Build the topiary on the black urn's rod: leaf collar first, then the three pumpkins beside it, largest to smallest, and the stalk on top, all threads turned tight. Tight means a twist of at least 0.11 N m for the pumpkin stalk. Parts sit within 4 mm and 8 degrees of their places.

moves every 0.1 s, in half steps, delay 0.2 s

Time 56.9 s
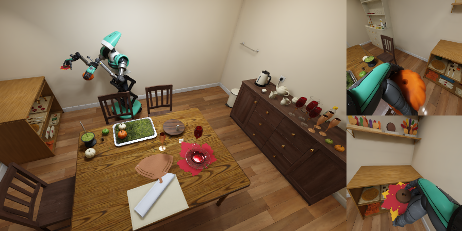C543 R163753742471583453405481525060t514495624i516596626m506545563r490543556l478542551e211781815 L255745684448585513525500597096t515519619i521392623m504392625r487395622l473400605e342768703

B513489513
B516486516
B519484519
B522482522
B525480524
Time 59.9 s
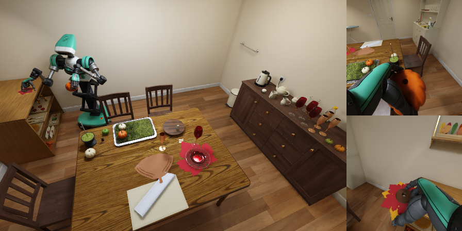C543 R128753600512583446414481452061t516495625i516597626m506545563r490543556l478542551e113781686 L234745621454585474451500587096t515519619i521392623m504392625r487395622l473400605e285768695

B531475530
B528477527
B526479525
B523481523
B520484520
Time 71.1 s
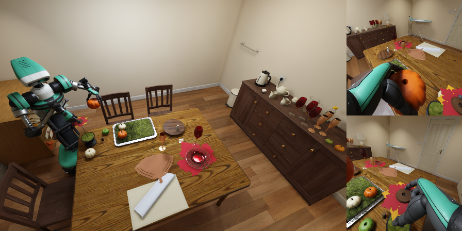C543 R291772515551584519559481422060t515495624i516597626m506545563r490543556l478542551e194787489 L319745553496585447400500506096t515519619i521392623m504392625r487395622l473400605e285768637

R498556500e468520498
R500570500e462522498 Lt499491502
R500582500e459524502
R498586500e458526504
R498588500e460524506
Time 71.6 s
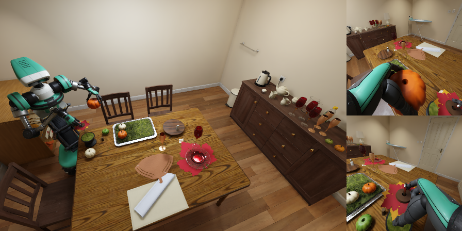C543 R291787515551584519559481422060t515495624i516597626m506545563r490543556l478542551e186793489 L319745553496585447400500506096t515519619i521392623m504392625r487395622l473400605e285768637

R500588500e464522509
R500586500e465518509
R498586500e469516510
R498574500e476514509
R498562500e482512509
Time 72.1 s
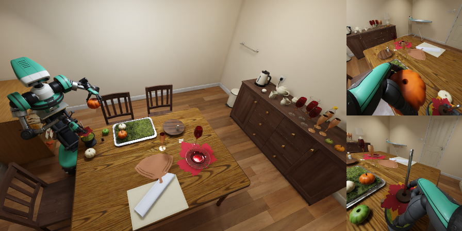C543 R291811515551584519559481422060t515495624i516596626m506545563r490543556l478542551e176798492 L319745553496585447400500506096t515519619i521392623m504392625r487395622l473400605e285768637

R500546500e489508506
R500530500t501507501i500493501
R498514500t500502500i500498500
R498504500t500499500i500501500
Ri500501500
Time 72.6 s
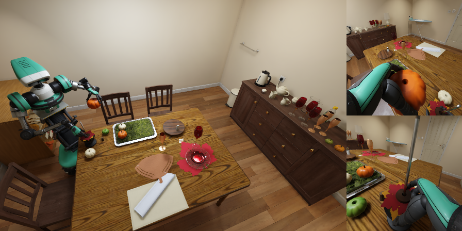C543 R291822515551584519559481422061t515495624i516597626m506545563r490543556l478542551e173800493 L319745553496585447400500506096t515519619i521392623m504392625r487395622l473400605e285768636

Rt500498500i500502500
Rt500498500i500502500
Rt500495499i500505499m500499502r500499501l500499501 Lt497491502
Rt500495499i500505499m500499505r500499502
Rm500498507r500498506l500499504
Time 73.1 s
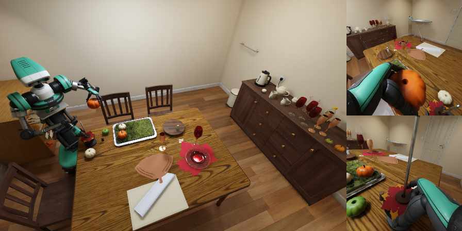C543 R291822515551584519559481422068t515490624i516602625m506544564r490542556l478541551e173800493 L319745553496585447400500506096t515519619i521392623m504392625r487395622l473400605e285768636

Rt500499500m500499507r500499504l501497505
Rm500500506r500497505l501498506
Rr500498504l501500503
Ri499502499m500501503l500501503
Rl501500502
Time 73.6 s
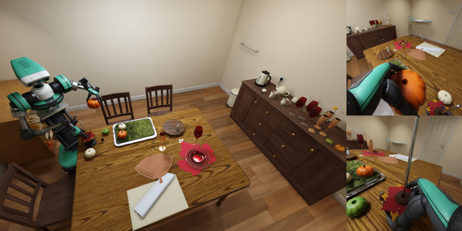C543 R291822515551584519559481422070t515488623i516603625m506543573r490539563l478539557e173800493 L319745553496585447400500506096t515519619i521392623m504392625r487395622l473400605e285768636

Rm500500501r500501501l500500502
Ri500503499r500501501
Rr500501501l500500501
R498498500r500501501
R491488494t500499500
R482478486
R466466475
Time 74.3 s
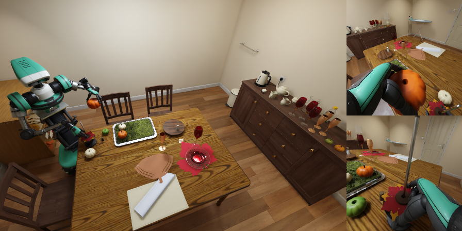C543 R290821514551584519559481422071t515488623i515604624m506544574r490540566l478539560e173800493 L319745553496585447400500506096t515519619i521392623m504392625r487395622l473400605e285768636

R452458464
R441452449500498500500
R443454438502494500500e440460443
R480474427503484505500e463448440
R528494420507472507500
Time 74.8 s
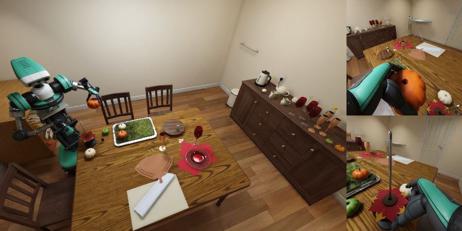C543 R278811504551584520561482423072t515487623i515604624m506544574r490540566l478539560e161794483 L319745553496585447400500506096t515519619i521392623m504392625r487395622l473400605e285768636

R565508421508466510500
R580518428508464510500
R585524433509464508500
R582530437509466508500
R573534443507468507500
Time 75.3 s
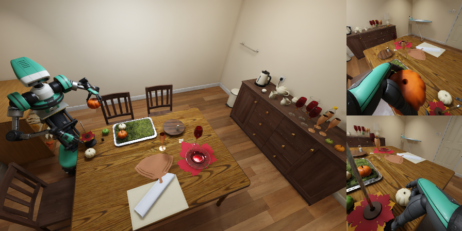C543 R292814485535586539582493443072t515487623i515604624m506544574r490540566l478539560e171783473 L319745553496585447400500506096t515519619i521392623m504392625r487395622l473400605e285768637

R562536453505472507500
R547532467503480505500
R533526480502486502500
R516516491500492502500
hold
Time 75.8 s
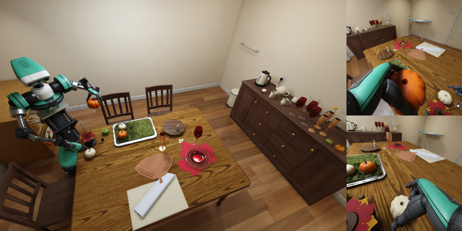C543 R306822474520585549593500462072t515487623i515604624m506544574r490540566l478539560e192777478 L319745553496585447400500506096t515519619i521392623m504392625r487395622l473400605e285768637

R500500500500500500500
Lt499492502
hold
hold
Rt500497499i501506498m499501505r500500501
Rt499490495i503513494m498512524r499501515l501499504
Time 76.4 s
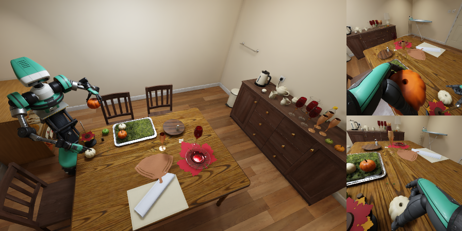C543 R307823474519585550593500464072t515487623i515604624m506544574r490540566l478539560e193776479 L319745553496585447400500506096t515519619i521392624m504392625r487395622l473400605e285768637

Rt499483490i504519489m497546540r497525542l499507529
Rt502480486i505520485m498577530r496565546l495540545
Rt502485488m499575510r498582526l488577526
Ri502509490m501548493r500564501l490576500
Rt498497496
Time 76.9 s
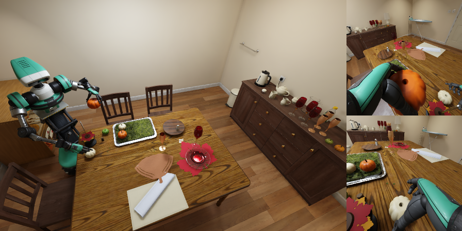C543 R307823474519585550593500464096t516467610i520626612m503612615r486595617l473574606e193776479 L319745553496585447400500506096t515519619i521392624m504392625r487395622l473400605e285768637

Rr501514492l502516488
R502502502t499503502i500497503m500497503r500502501l504499501
R505514505t501508507i500491508m500491508r500494507l503498502
R511530508t501512510i500488510m500488510r500490509l501497503
R511546508t501508507i500496503m500497502r500496503
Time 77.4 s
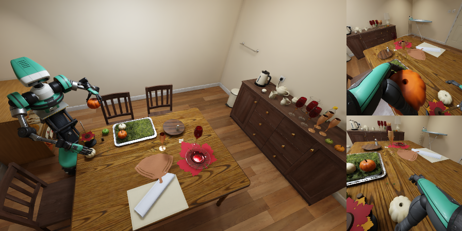C543 R307824474519585550593500464096t515466609i521627610m504627611r487625609l471618591e194776479 L319745553496585447400500506096t515519619i521392624m504392625r487395622l473400605e285768637

R509558506t500503502i500498500m500500499r500497502l501497503
R504564503t500495497i500497502m500498502l500499501
R500562502498500500500t500499499l501497502
R500550500t500501501m500496504
R500536500l500499501
